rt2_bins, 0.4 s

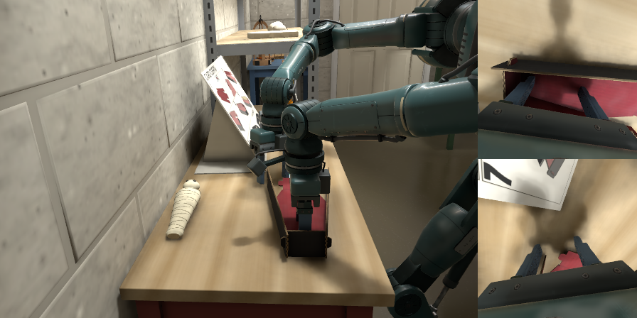R 486 -205 817, 6 2 -100, -95 -32 -6, 63. L 494 42 815, 0 0 -100, -26 -96 0, 85. Base. Camera 699 631 1192, -14 -92 -35, -98 17 -5

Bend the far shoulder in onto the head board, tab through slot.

0 129 133 128 128 128 128 109 128 128 128 128 128 128 58 128 128 128
